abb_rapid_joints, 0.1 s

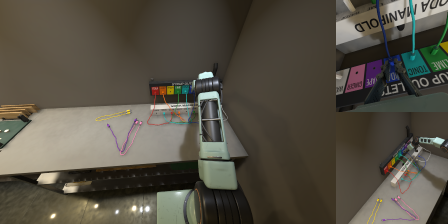R joints 7 65 -18 51 46 31 -41, 859 -165 185, 64 0 -77, 1 100 0, 14. Torso joints 416. Base. Head -4 44. Camera 2 129 757, 72 -5 -69, -7 -100 0
MoveAbsJ [6.7,65.0,-17.9,51.4,45.5,30.8,-40.9], vmax, fine, tool0;
g_MoveTo 14.3;
Set_torso [416.4];
Set_base [0.0,0.0,0.0];
Set_head [-4.0,43.9];

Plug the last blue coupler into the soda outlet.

MoveAbsJ [6.5,65.2,-18.4,50.8,45.2,31.7,-40.2], vmax, fine, tool0;
g_MoveTo 29.5;
Set_base [0.1,0.0,0.0];
Set_head [-3.8,44.1];
